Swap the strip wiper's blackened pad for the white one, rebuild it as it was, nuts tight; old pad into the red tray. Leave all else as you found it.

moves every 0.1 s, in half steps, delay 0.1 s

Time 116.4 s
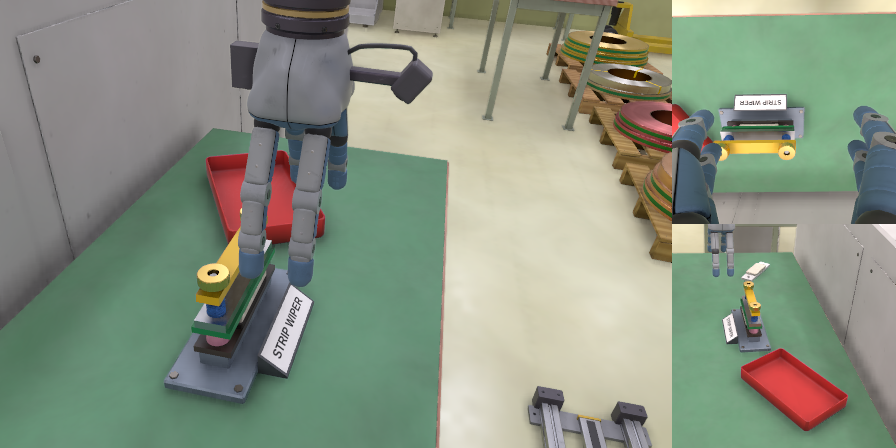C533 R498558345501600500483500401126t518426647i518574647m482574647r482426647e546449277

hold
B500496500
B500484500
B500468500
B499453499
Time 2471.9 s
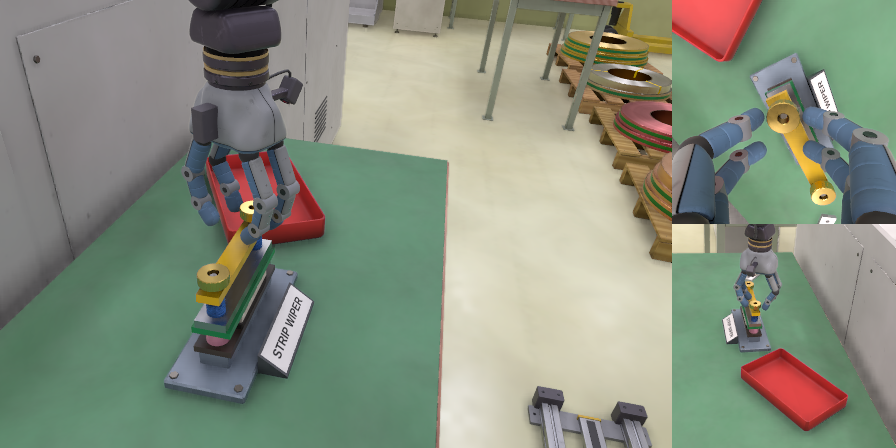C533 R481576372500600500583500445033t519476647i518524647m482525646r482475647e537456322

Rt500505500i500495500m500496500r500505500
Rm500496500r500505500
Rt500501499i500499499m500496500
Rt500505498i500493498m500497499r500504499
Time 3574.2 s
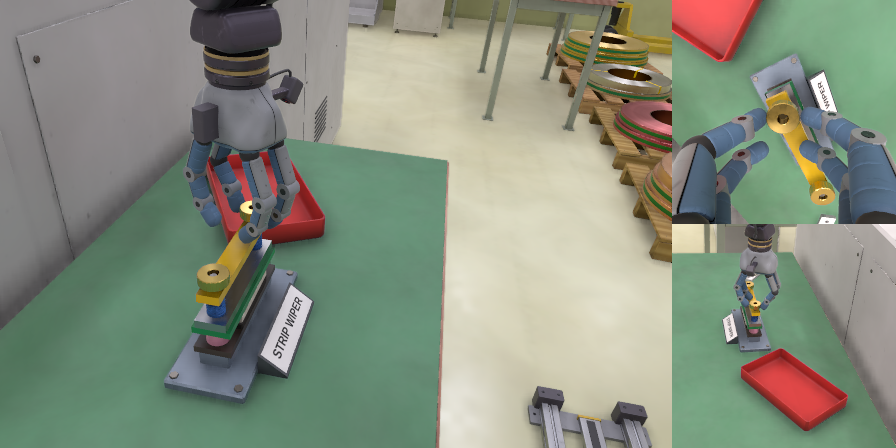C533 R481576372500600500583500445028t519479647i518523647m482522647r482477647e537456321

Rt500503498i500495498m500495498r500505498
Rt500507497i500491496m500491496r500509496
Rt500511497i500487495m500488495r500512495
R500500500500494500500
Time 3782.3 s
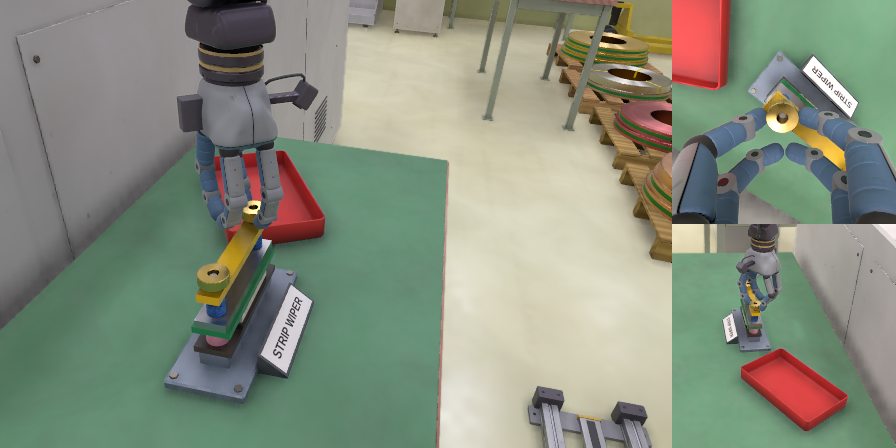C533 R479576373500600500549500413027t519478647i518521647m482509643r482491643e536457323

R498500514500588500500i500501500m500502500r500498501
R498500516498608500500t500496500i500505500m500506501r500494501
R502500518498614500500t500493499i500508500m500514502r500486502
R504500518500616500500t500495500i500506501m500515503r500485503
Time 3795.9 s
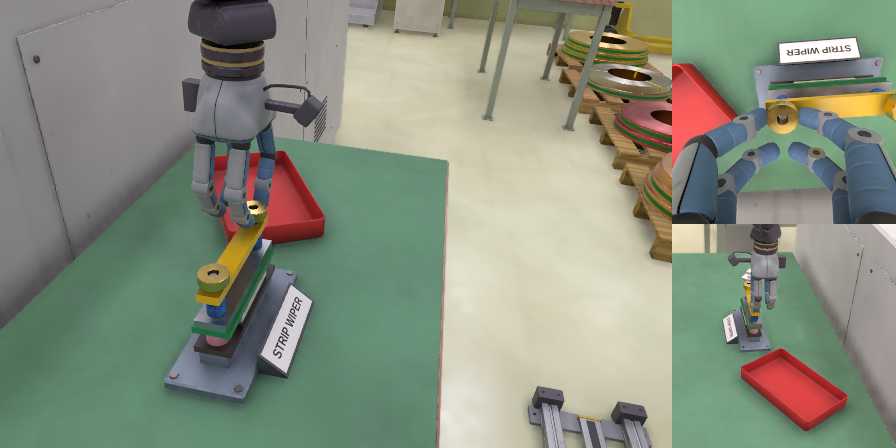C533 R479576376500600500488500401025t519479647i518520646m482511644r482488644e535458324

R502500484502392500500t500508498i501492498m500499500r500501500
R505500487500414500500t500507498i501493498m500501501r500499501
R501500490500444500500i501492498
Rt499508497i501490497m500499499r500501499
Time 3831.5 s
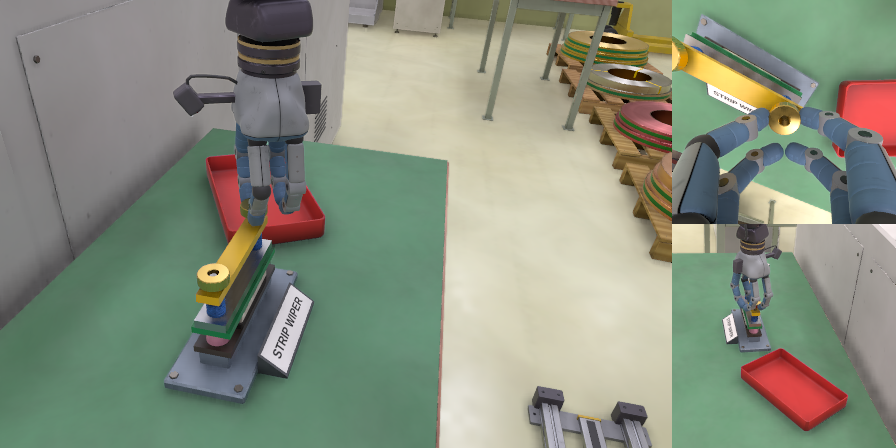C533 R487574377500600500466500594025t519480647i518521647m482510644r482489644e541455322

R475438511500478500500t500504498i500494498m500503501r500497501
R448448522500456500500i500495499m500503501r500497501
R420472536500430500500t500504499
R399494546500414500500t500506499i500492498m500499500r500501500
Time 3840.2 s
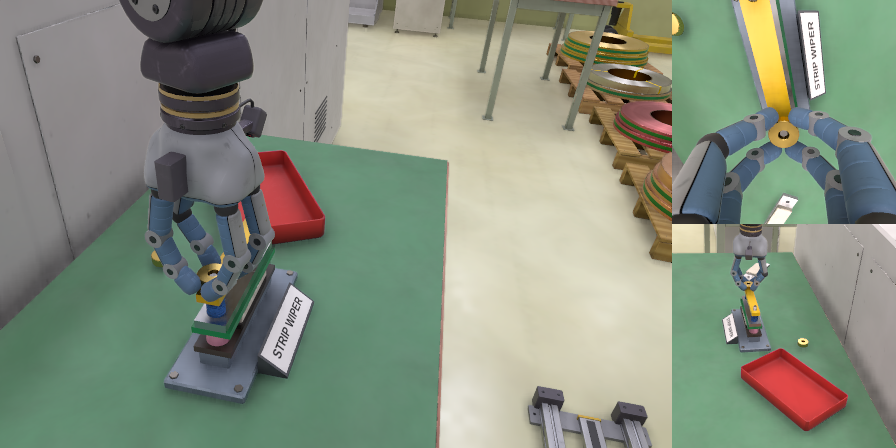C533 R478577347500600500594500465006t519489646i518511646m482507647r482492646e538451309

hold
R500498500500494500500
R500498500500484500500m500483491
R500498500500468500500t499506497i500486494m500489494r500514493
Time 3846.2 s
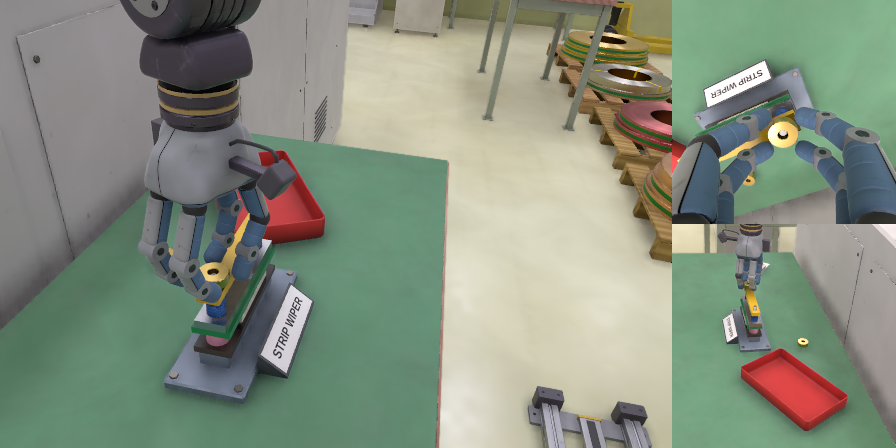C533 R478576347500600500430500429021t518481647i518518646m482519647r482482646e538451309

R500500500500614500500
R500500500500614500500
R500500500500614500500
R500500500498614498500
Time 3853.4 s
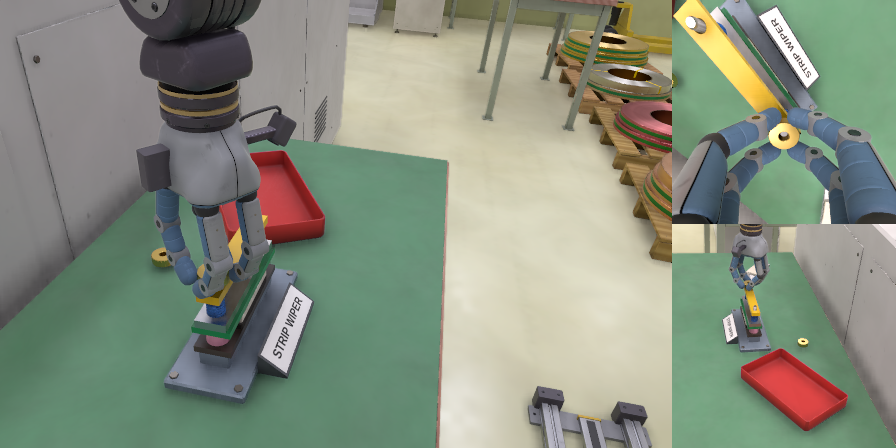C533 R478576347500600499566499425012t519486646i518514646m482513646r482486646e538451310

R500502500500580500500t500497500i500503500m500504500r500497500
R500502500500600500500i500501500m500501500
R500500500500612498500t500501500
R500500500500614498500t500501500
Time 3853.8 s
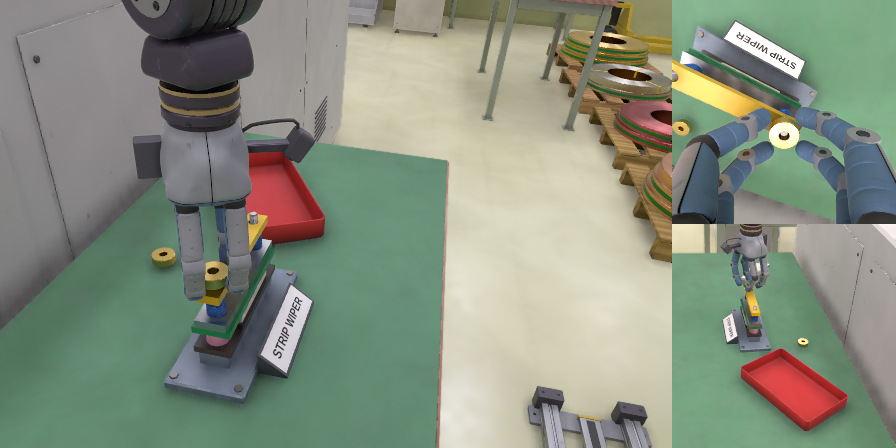C533 R478576348500600500513500401022t518481647i518519646m482519647r482481646e538451309

R500500500498614500500
R500500500498614500500
R500500500500616500500
R500500500500614498500
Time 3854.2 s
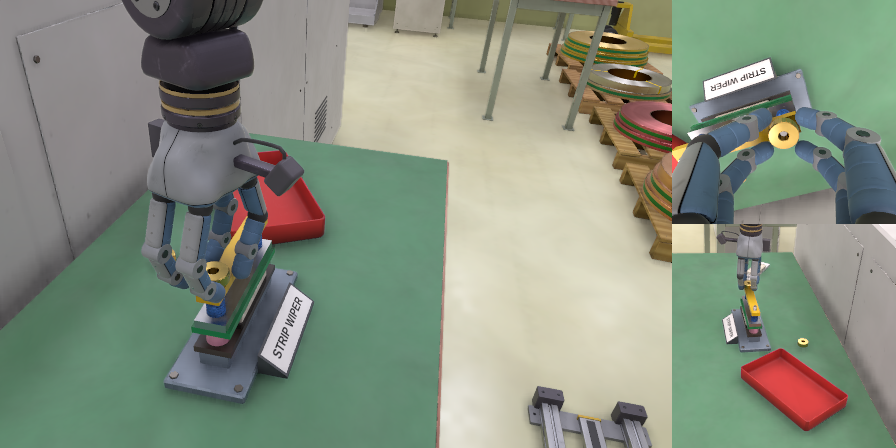C533 R478576348500600500438500422021t518482647i518519646m482519647r482481646e538451309

R500500500500614498500
R500500500498614500500
R500500500500614500500
R500500500500614500500
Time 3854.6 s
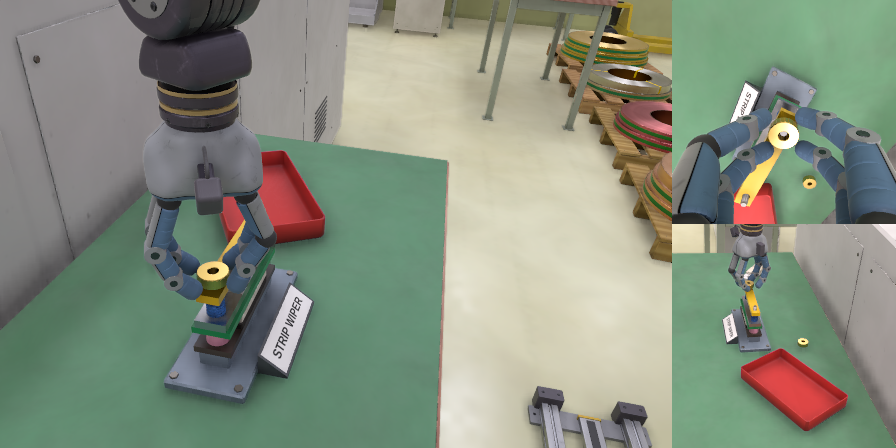C533 R478576347500600500400500490021t518482647i518519646m482518647r482481646e538451309

R500500500498614500500
R500500500498614500500
R500500500500614498500
R500500500500614498500
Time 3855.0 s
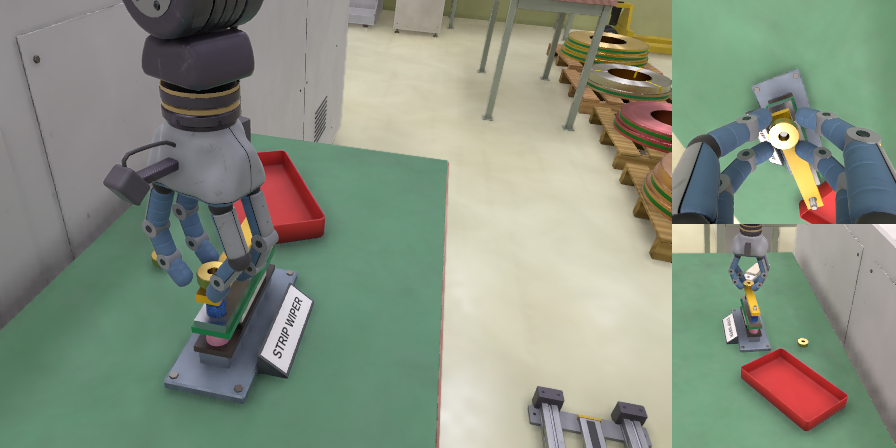C533 R478576348500600500424500564021t518482647i518519646m482518647r482481646e538451309

R500500500500614500500
R500500500500616500500
R500500500498616500500
R500500500498614500500
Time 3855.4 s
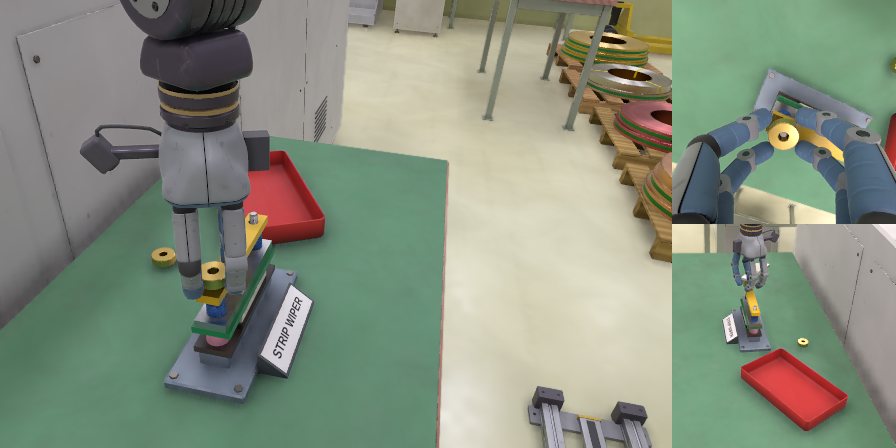C533 R478576347500600500494500600021t518482647i518519646m482518647r482481646e538451309

R500500500500614500500
R500500500500614498500
R500500500500614498500
R500502500498614498500
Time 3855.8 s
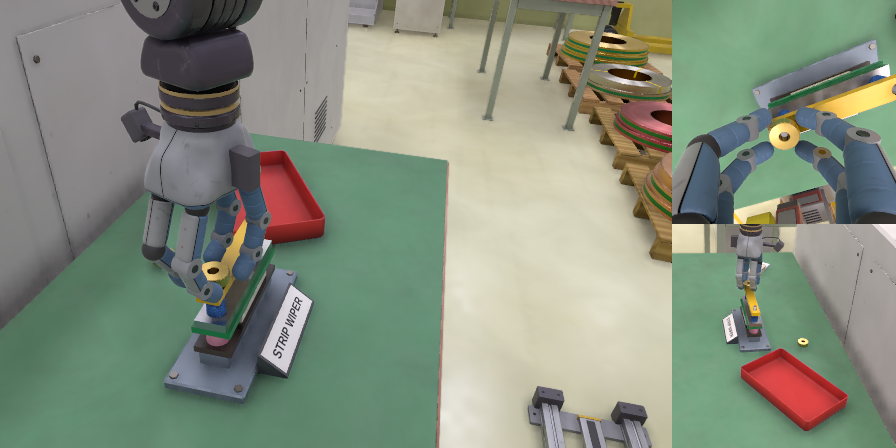C533 R478576348500600500567500574021t518482647i518519646m482518647r482481646e538451309

R500500500500614500500
R500500500500614500500
R500500500500614500500
R500500500498606498500
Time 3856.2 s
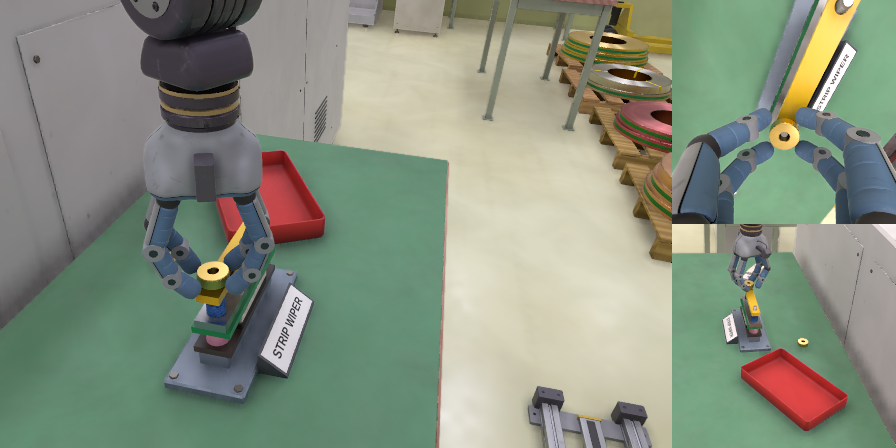C533 R478576347500600500600500504021t518482647i518519646m482518647r482481646e538451309

R500500500500570498500
R500500500500530500500
hold
hold
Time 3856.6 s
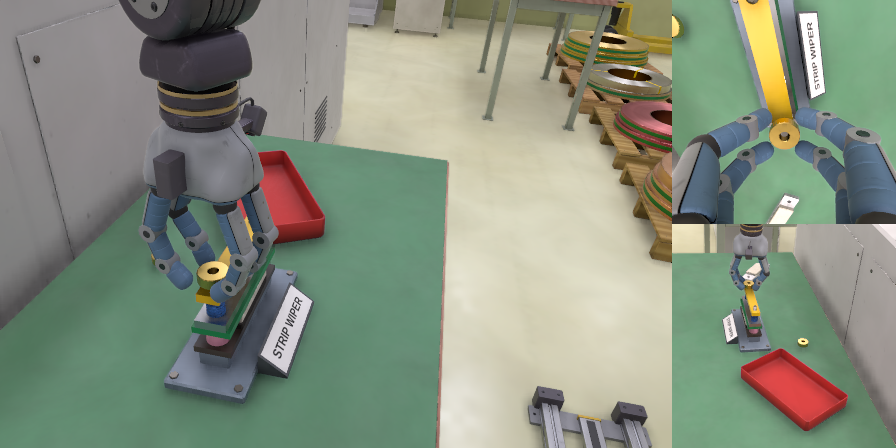C533 R478577347500600500593500463021t518482647i518519646m482518647r482481646e538451309

R500500500500490500500t500502500i500499500m500498500
R500500500500476500500t500505500i500496500m500495500r500504500
R500500500500456500500t500505500
R500500500500438500500t500505500i500496500m500495500
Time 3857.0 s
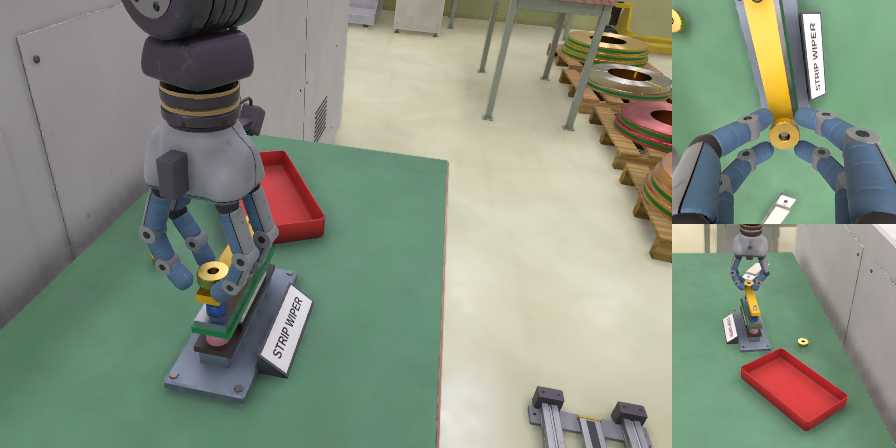C533 R478576348500600500596500473016t518485647i518517646m482516647r482483646e538451310

R500500500500416500500t500505500i500496500m500495500r500504500
R500500500502398502500t500505500i500496500m500495500r500504500
R500500500502388502500t500503500i500496500m500495500
R500500500500386500500t500499500i500496500m500501500r500504500
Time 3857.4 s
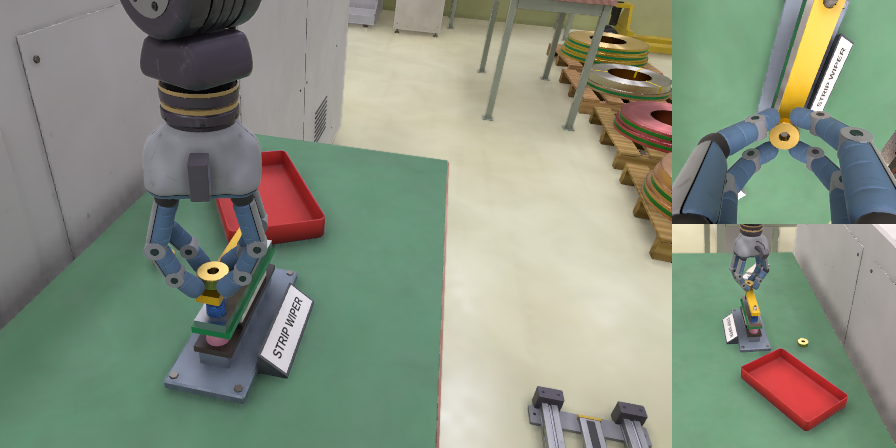C533 R478576348500600500594500534006t518490647i518512646m482511647r482487646e538451309

R500500500500386500500i500495500r500504500
R500500500500386502500i500501500r500501500
R500500500500386502500t500505498i500496498m500493498r500504498
R500500500500386500500t500508497i500492496m500489496r500507496
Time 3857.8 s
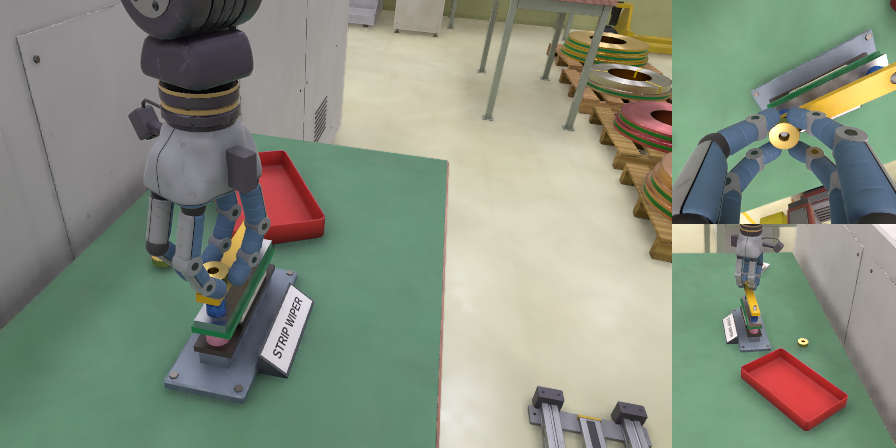C533 R478576347500600500541500591006t519489647i518511647m482512647r482489647e538451309

R500500500502386500500r500507497
R500500500502386502500
R500498500500386502500
R500498500500386500500
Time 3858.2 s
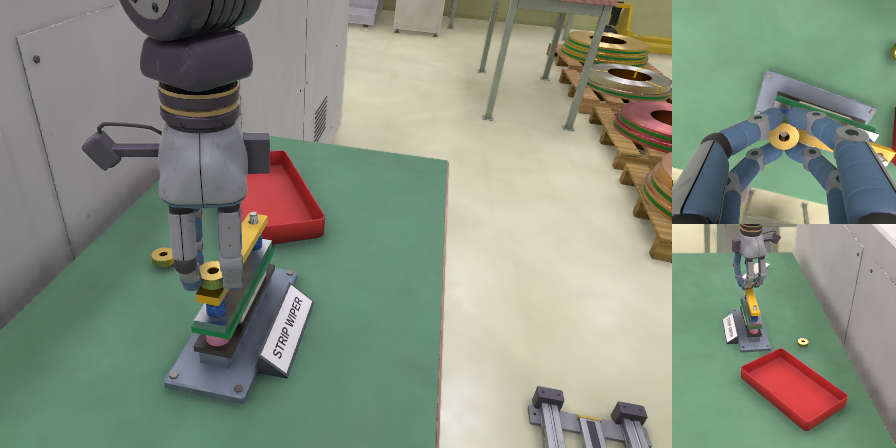C533 R478576348500600500464500593002t519492646i518510646m482508646r482490646e538451309

R498500500500386500500
R500500500500386500500
R500498500500386502500
R500498500500386502500
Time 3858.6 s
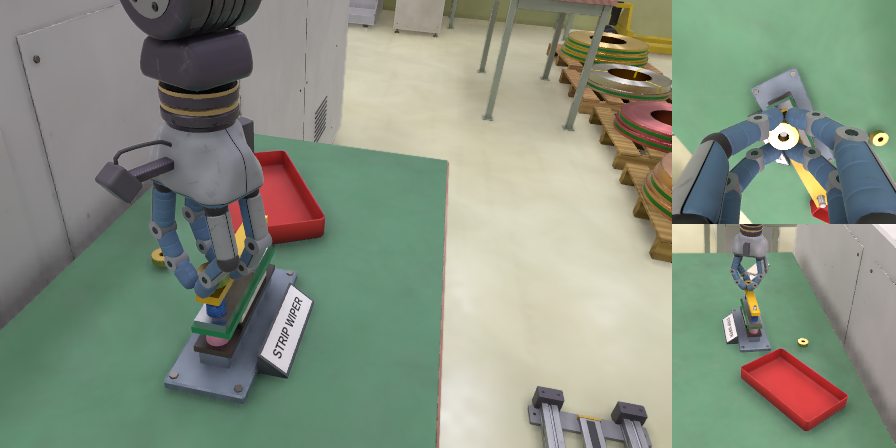C533 R478576348500600500408500539001t519492646i518510646m482508646r482490646e538451310

R500500500500386502500
R500500500502386500500
R500498500502386500500
R500498500500386500500
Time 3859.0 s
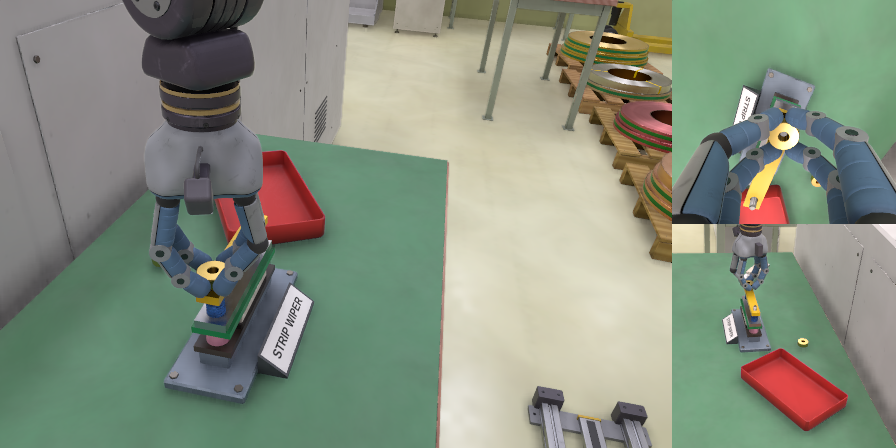C533 R478576347500600500408500461001t519492646i518510646m482508646r482490646e538451309

R500500500500386500500
R500500500500386502500
R500498500500386502500
R500498500500386502500
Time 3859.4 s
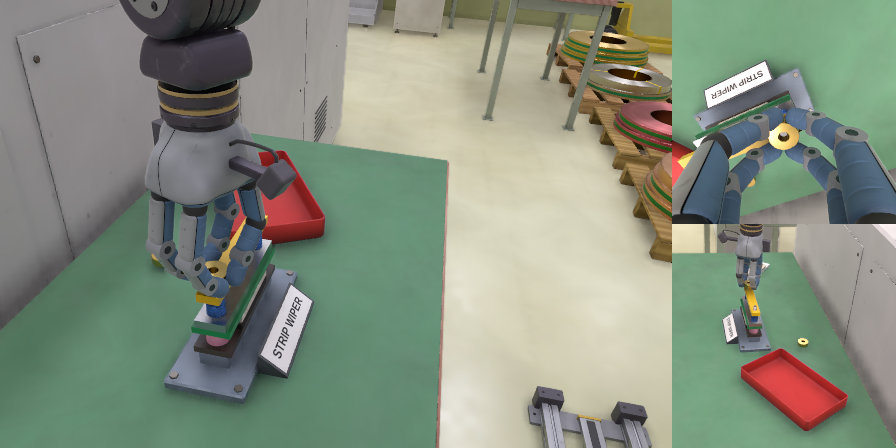C533 R478576347500600500454500411001t519492646i518510646m482508646r482490646e538451309

R500500500502386500500
R500500500502386502500
R500500500500386502500
R500498500500394500500
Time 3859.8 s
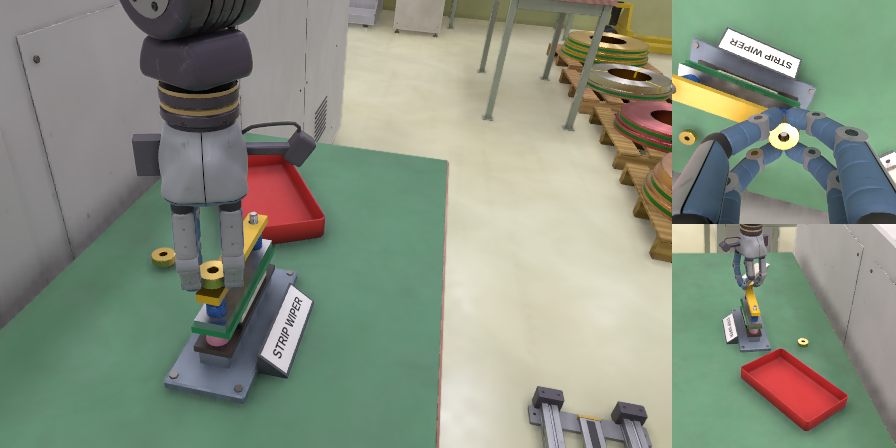C533 R478576347500600500541500409001t519492646i518510646m482508646r482490646e538451309

R498500500502430500500
hold
Rt499503499i500496498m500495498r500503498
Ri500495498m500494498r500504498
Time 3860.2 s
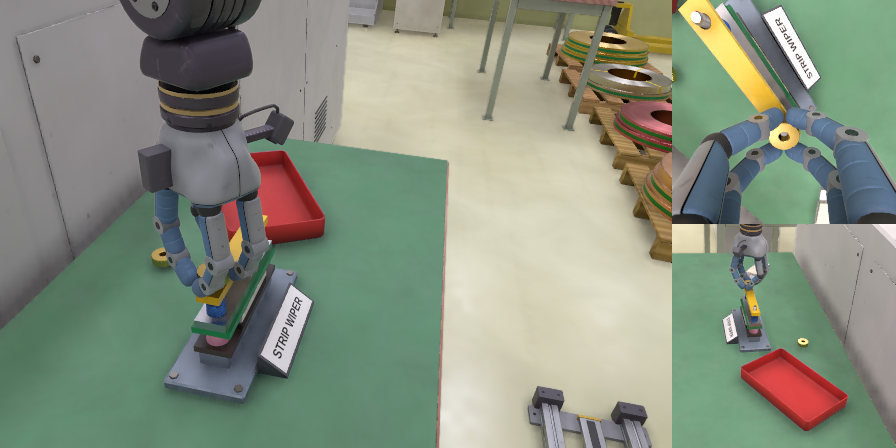C533 R478576348500600500574500433002t519492646i518510646m482509646r482490645e538451309

hold
R500500500498502500500t499500499i500497498m500497498r500502499
R500500500498504500500t500494500i500503500m500504500r500496501
R500500500500510500500t500490500i500508500m500509500r500492501
R500498500500520500500t500490501i500508501m500510501r500492501
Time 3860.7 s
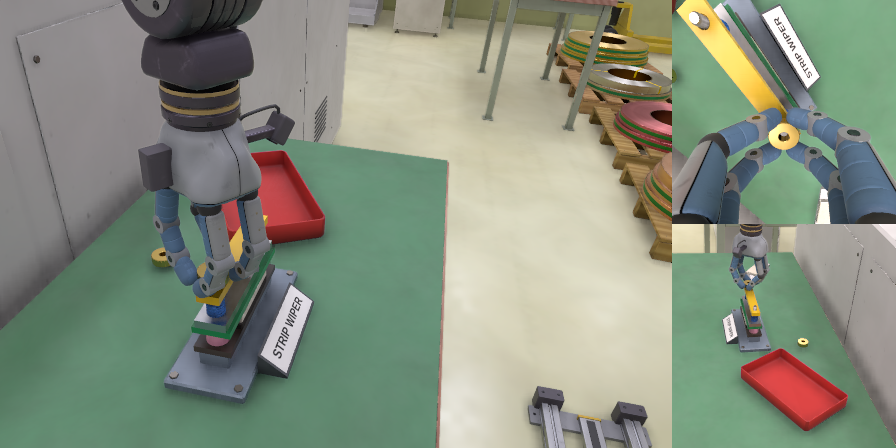C533 R478576348500600500572500430009t519487646i518513646m482512646r482487646e538451309

R500500500500538500500i500508501m500509501
R500500500500558500500i500503500m500504500
R500500500500582498500t499500500i500501500m500501500
R500500500500600498500m500499500
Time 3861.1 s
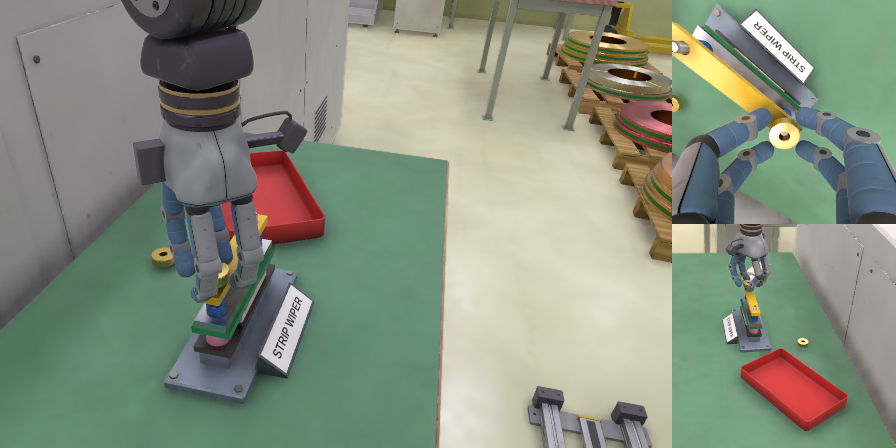C533 R478576347500600500540500408022t519481647i518519646m482519647r482482647e538451309

R500502500500610500500t500501500
R500500500500614500500
R500500500498614500500
R500500500498614500500
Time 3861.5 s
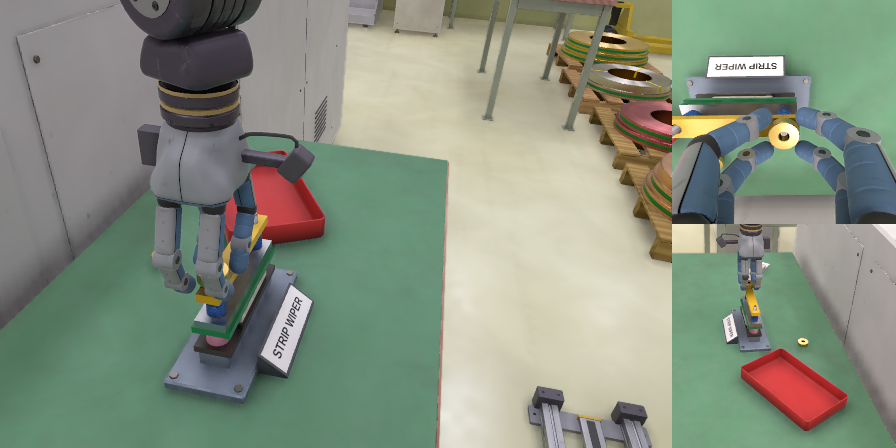C533 R478576348500600500464500407021t519482647i518519646m482518647r482481647e538451309

R500500500498614500500
R500500500500614498500
R500500500500614498500
R500500500500614498500
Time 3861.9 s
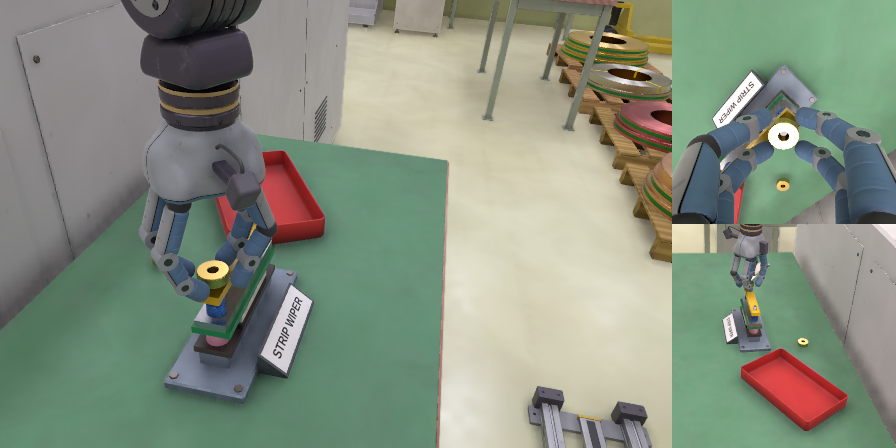C533 R478576348500600500408500461021t519482647i518519646m482518647r482481647e538451309

R500500500498616500500
R500500500498616500500
R500500500500614500500
R500500500500614500500
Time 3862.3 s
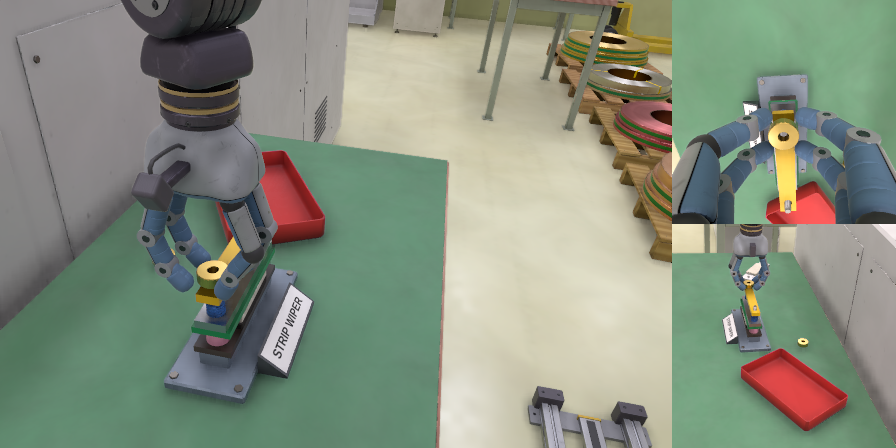C533 R478576347500600499405500530021t519482647i518519646m482518647r482481647e538451310

R500500500500614500500
R500500500498614498500
R500500500498614498500
R500500500500614500500
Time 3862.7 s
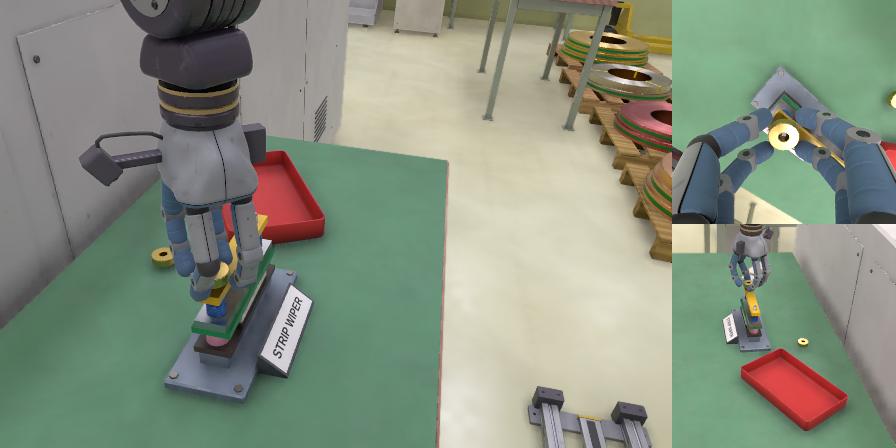C533 R478576347500600499464501593021t519482647i518519646m482518647r482481647e538451310

R500500500500614500500
R500500500500614500500
R500502500500614498500
R500500500500614498500
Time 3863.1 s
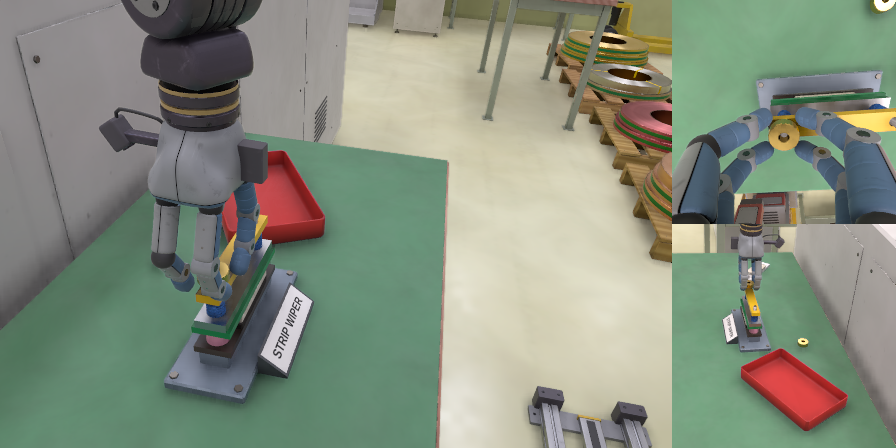C533 R478576348500600500533500595021t519482647i518519646m482518647r482481647e538451309

R500500500498614500500
R500500500500614500500
R500500500500614498500
R500500500500614498500
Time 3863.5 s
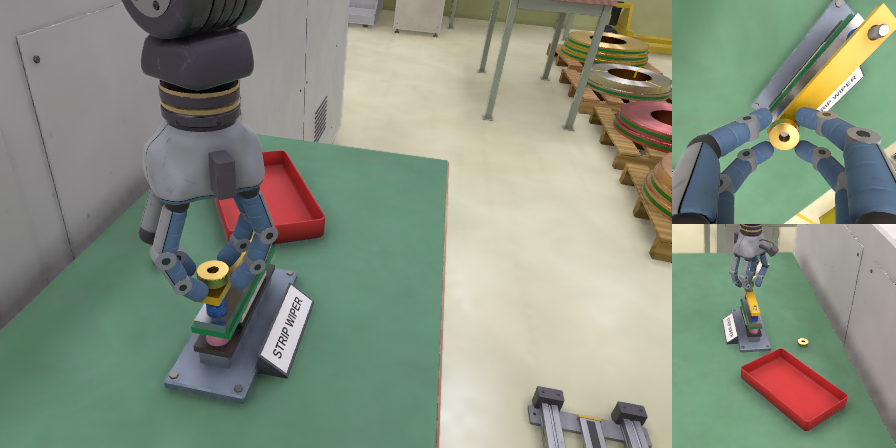C533 R478576348500600500594500533021t519482647i518519646m482518647r482481647e538451309

R500500500500614500500
R500500500500608500500
R500500500498570500500
R500500500500530500500
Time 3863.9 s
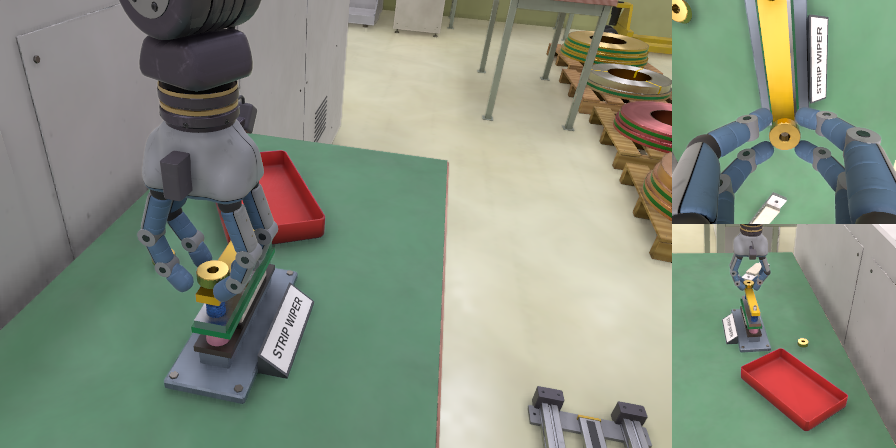C533 R478576348500600500594500466021t519482647i518519646m482518647r482481647e538451309

hold
hold
R500500500500488500500t500502500i500499500m500498500r500502500
R500500500500476500500t500505500i500496500m500495500r500505500
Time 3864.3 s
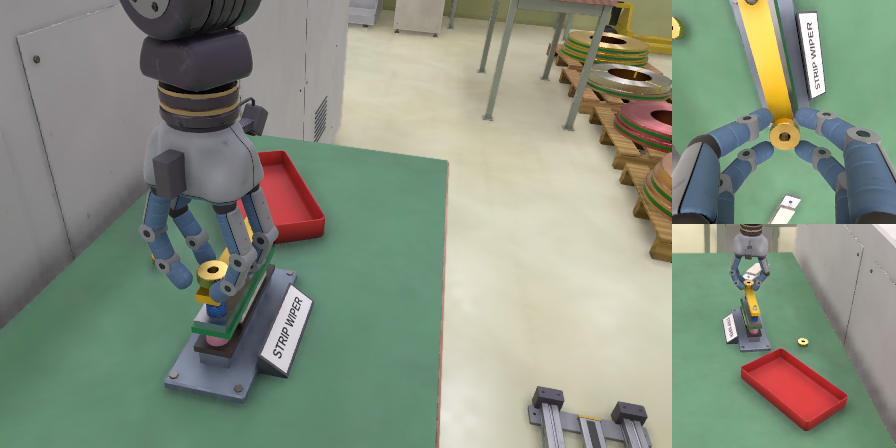C533 R478576348500600500594500465020t519482647i518519646m482518647r482482647e538451309

R500500500500458500500m500495500
R500500500500440500500t500505500i500496500m500495500r500505500
R500500500500416500500t500505500i500496500m500494500r500505500
R500500500500398500500t500505500i500496500m500494500r500505500
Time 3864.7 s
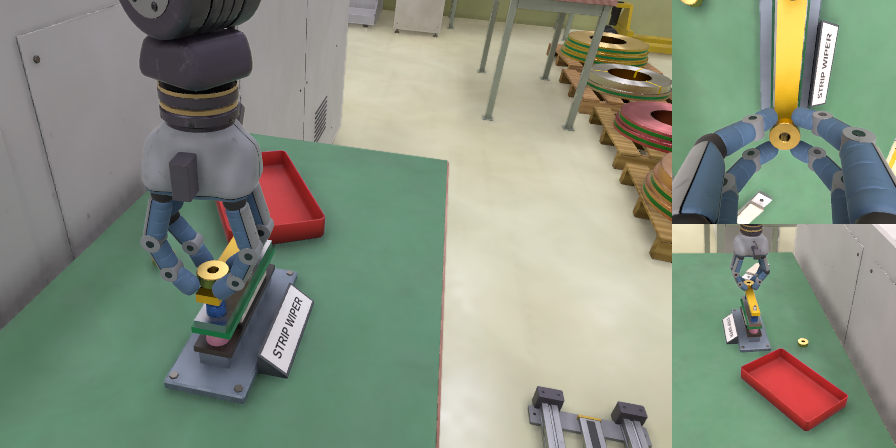C533 R478576348500600500600500505010t519489647i518514646m482512647r482487647e538451309

R500500500500388502500t500505500i500496500m500499500r500505500
R500500500500386502500t500499500i500496500r500505500
R500500500500386502500t500501500i500498500m500496499r500503499
R500500500502386500500t500505498i500494498m500491497r500507497
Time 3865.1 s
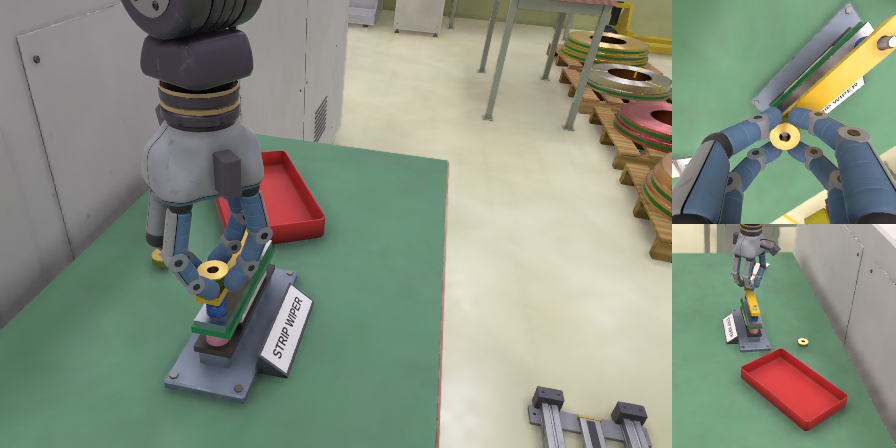C533 R478576347500600500567500575005t519490647i518512647m482511647r482491647e538451309

R500500500502386500500t500507497i500492496m500489496r500508496
R500500500500386500500m500489496r500509496
R500500500500386502500
R498498500500386502500t499505498
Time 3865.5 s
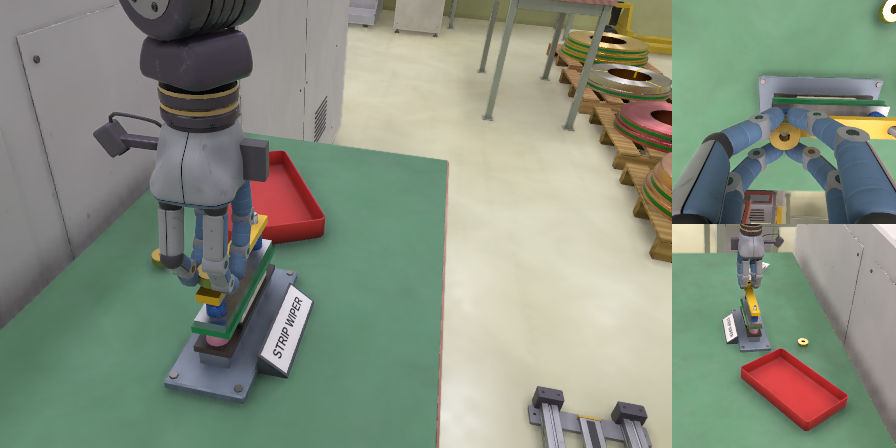C533 R478576347500600500493500600002t519493646i518510646m482508646r482491646e538451309

R498498500500386502500
R498500500500386500500
R498498500500386500500
R498498500500386502500
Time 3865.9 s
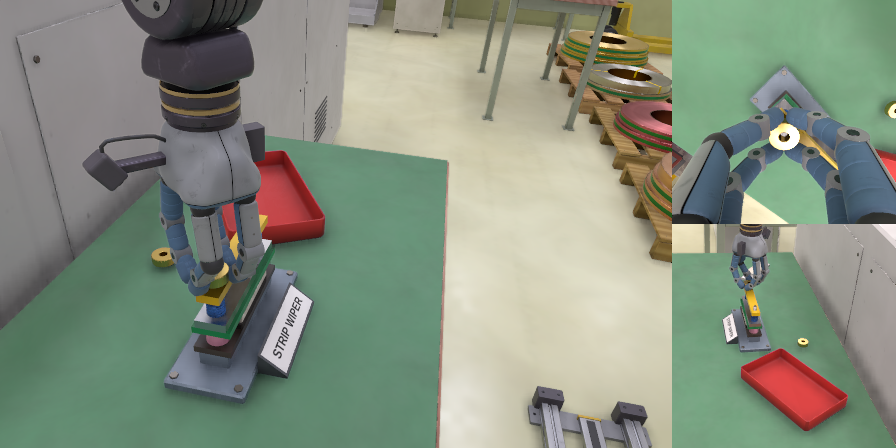C533 R478576348500600500431500572001t519493646i518510646m482507647r482491646e538451309

R498500500500386502500
R500498500502386502500
R500498498502386500500
R500498498500386500500
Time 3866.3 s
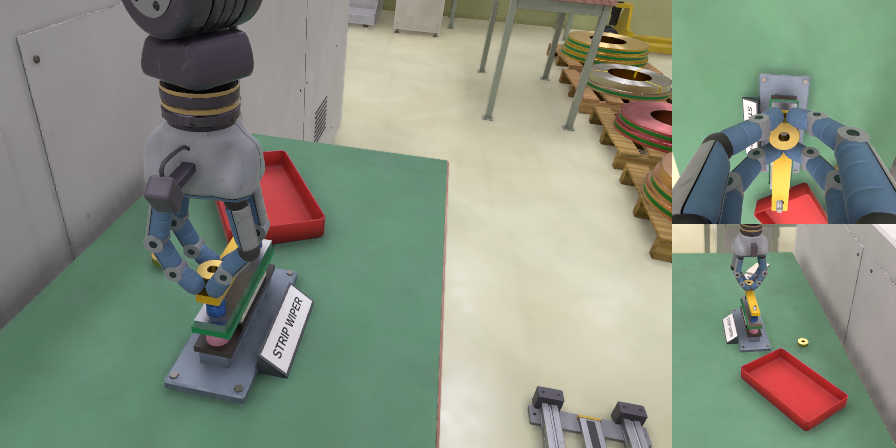C533 R478576348500600500400500491001t519493646i518510646m482507647r482491646e538451309

R498500498500386500500
R500500500500386502500
R500498500500386502500
R500498500500386500500
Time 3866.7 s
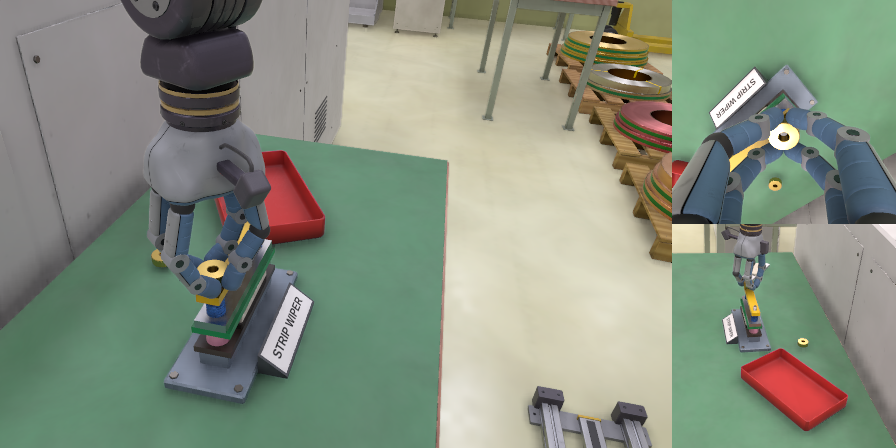C533 R478576348500600500437500422001t519493646i518510646m482507647r482491646e538451309

R500500498502386500500
R500500498502386500500
R500498500500386500500
R500498500500386500500
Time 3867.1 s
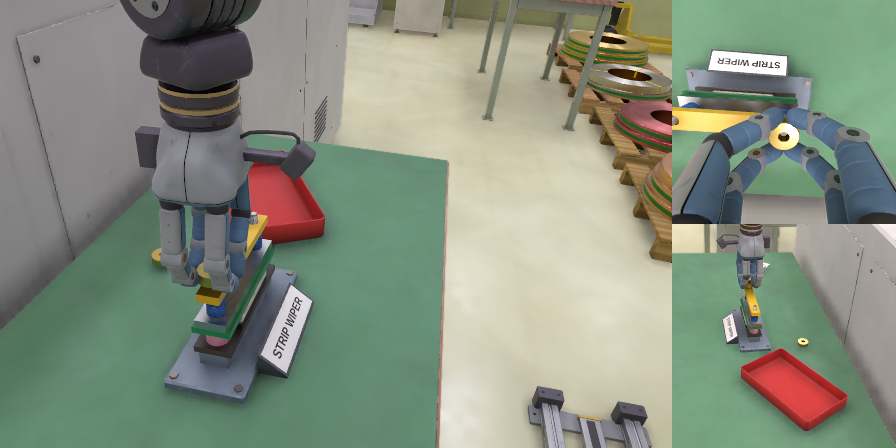C533 R478576347500600500502500400001t519493646i518510645m482507647r482491646e538451309

R500500500500386502500
R500498500500392502500
R500498500500430500500
R500500500500470500500
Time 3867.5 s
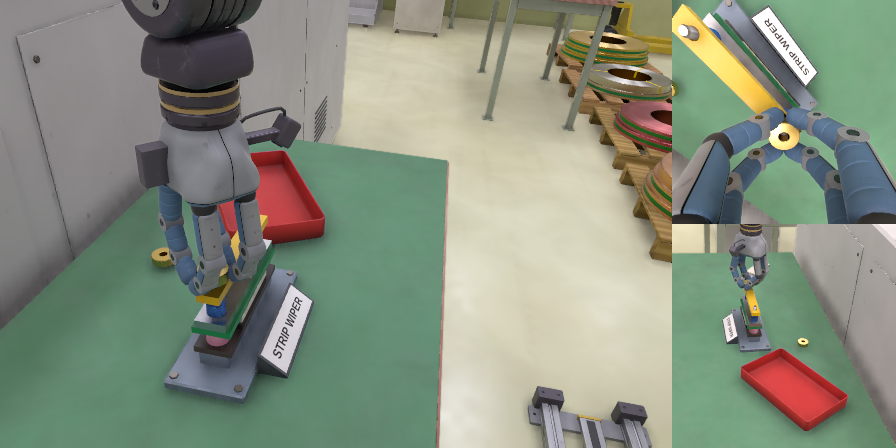C533 R478576347500600500572500431001t519493646i518510645m482507647r482491646e538451309

Rt499504498i500495498m500493497r500507497
R500500500t499503499i500496499m500495498r500506498
R500500500500502500500
R500500500500508500500t499498500i500501500m500501499r500500499
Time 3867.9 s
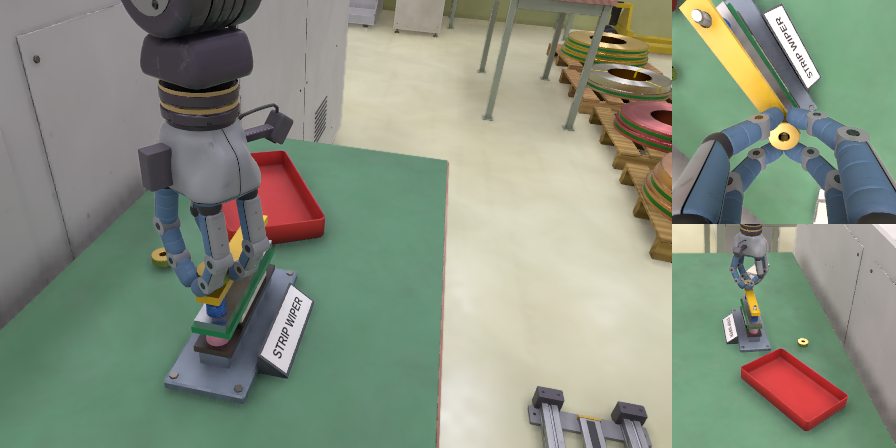C533 R478576347500600500574500433002t519492646i518510646m482508647r482491647e538451309

R500500500500514500500t499487501i500510501m500512500r500489500
R500500500500528500500t499481500i500517501m500519500r500482500
R500500500500544500500t500481500i500517501m500519500r500481500
R500500500500572500500t500490499i500511500r500488500
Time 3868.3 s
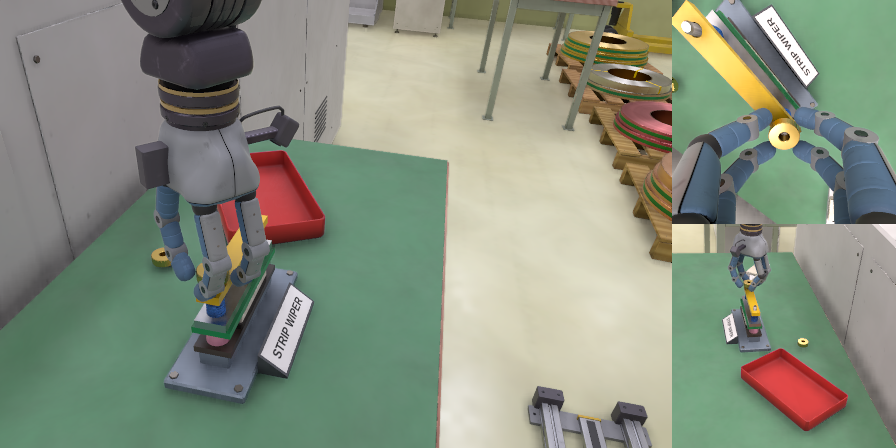C533 R478576347500600500564500423027t518478647i518521647m482520647r482480647e538451309

R500500500500598498500m500505500
R500500500500610498500i500501500
R500500500498612500500
R500500500498612500500
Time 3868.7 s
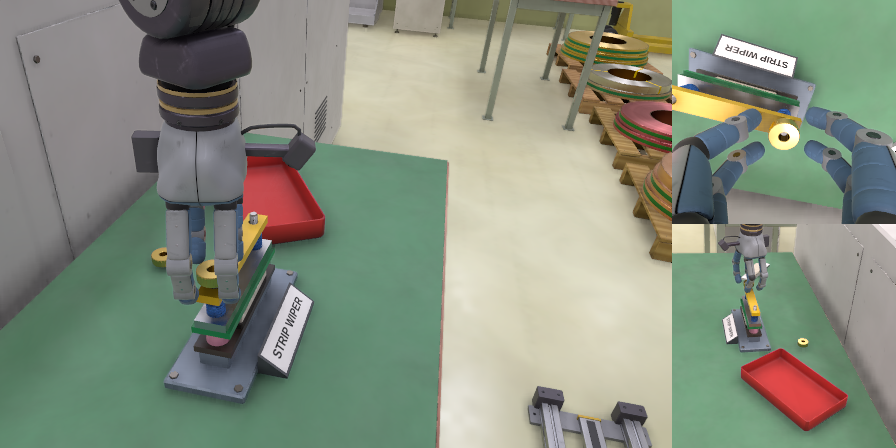C533 R478576347500600500492500400040t518472646i518528647m482528647r482472646e538451309

R500500502500614498500
R498502502500614498500
R498500502500614500500
R500500504498614500500
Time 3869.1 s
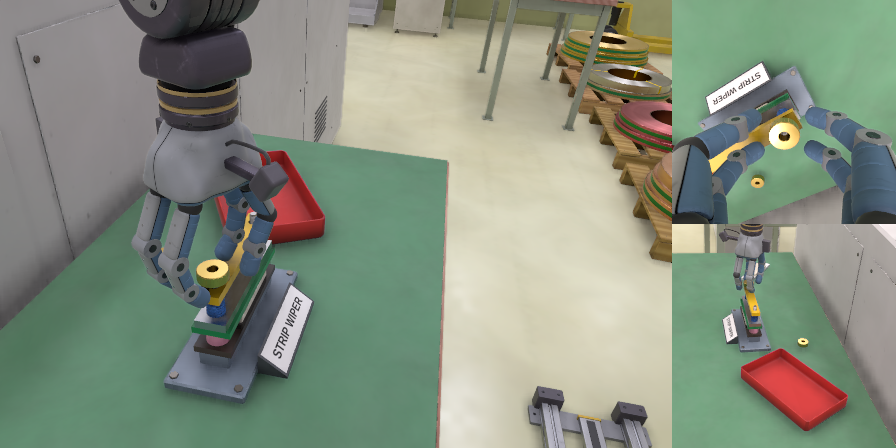C533 R478576348500600500423500436040t518472646i518528647m482528647r482472646e538451310

R500500504498612500500
R503502506500612498500
R505500505500612498500
R507500505500614500500
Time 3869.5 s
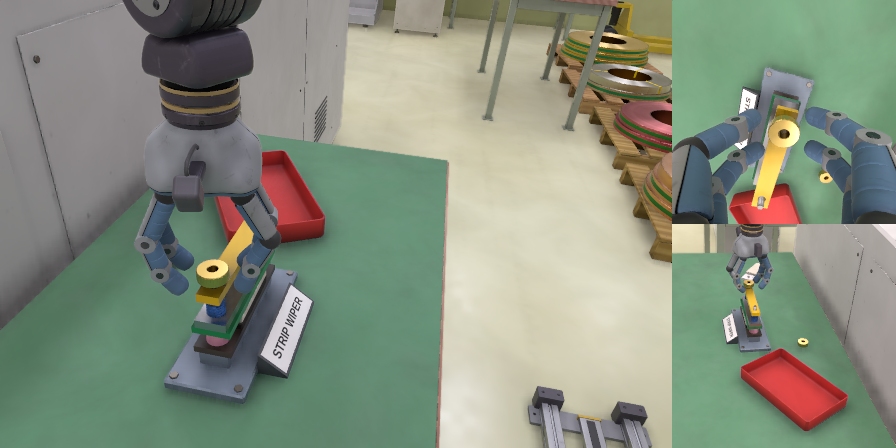C533 R478576349500600500400501509040t518472646i518528647m482528647r482472646e538452310

R508500503500614500500
R510500499500614500500
R510500497498612500500
R509500495498612500500
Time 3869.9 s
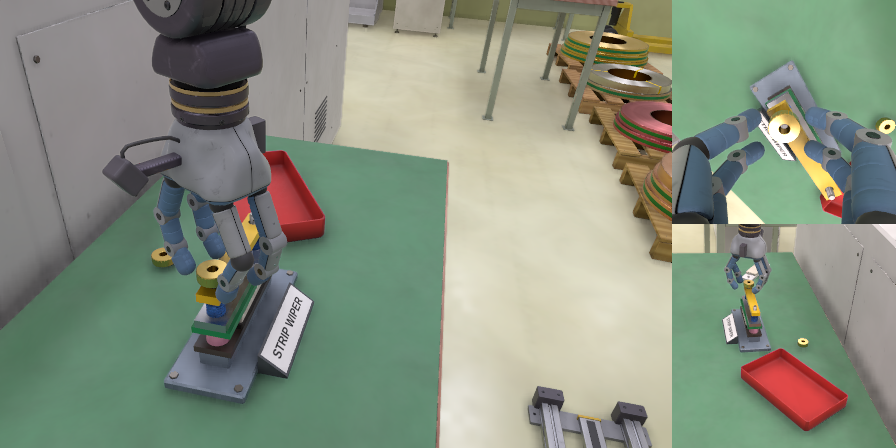C533 R480576349500600500437500578040t518472646i518528647m482528647r482472646e540451310

R509500493500612498500
R507500489500614498500
R504500485500614500500
R502500486498614500500
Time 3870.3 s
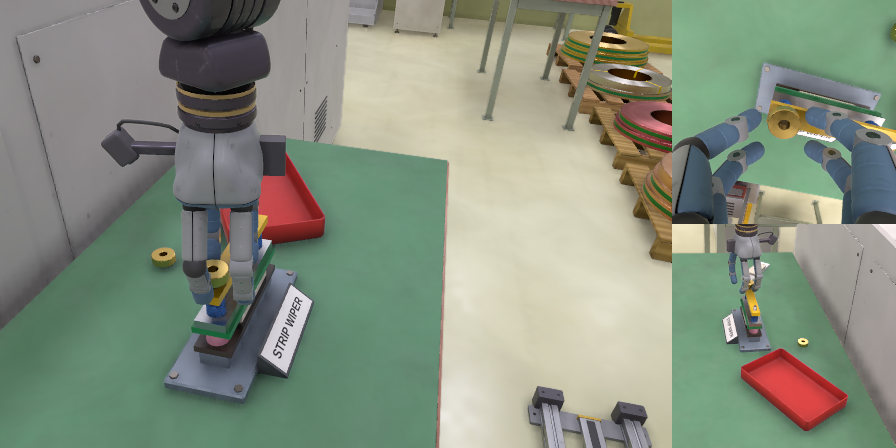C533 R482577347500600500511500599040t518472646i518528647m482528647r482472646e540450309

R498500484498612500500
R494502487500612498500
R490500487500612498500
R487500489500614498500
